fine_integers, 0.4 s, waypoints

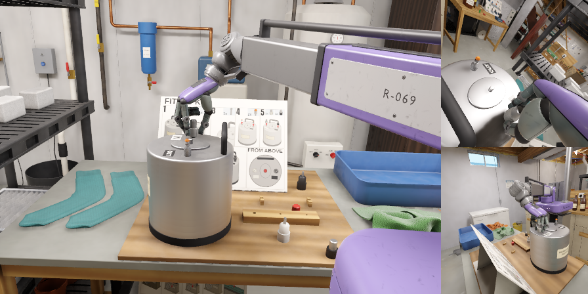R 620 456 247, -1 0 -100, -38 93 0, 21, tips 15 29 123, 23 64 123, 7 65 123, -8 31 78, -18 32 70. Base. Camera -218 324 490, 94 7 -32, 8 -100 3
62005,45603,24748,6059,-30737,-46,2070,1514,2901,12268,2348,6446,12313,679,6495,12326,-848,3139,7848,-1810,3210,7037,0,0,0

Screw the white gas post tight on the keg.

62066,45552,24714,4696,-30964,-30,303,1707,4734,11553,2281,5619,12092,561,5680,11945,-848,3039,7448,-1710,3110,6637,-3,-51,1
